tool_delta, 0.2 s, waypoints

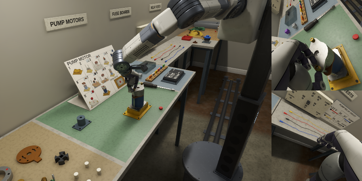R 712 111 1578, 0 100 0, -73 0 69, 96, tips 15 -12 123, 21 106 124, 4 106 125, -13 107 122, -28 104 102. L -11 460 845, 0 100 0, -37 0 -93, 10, tips 18 -29 106, 18 -65 108, 6 -43 74, -10 -41 66, -22 -39 59. Camera 608, 0 48 88, 100 0 0

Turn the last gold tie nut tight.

R500501500500500500500 L501502500500500444501t500501500i500500499m500500500r500500500l500500499
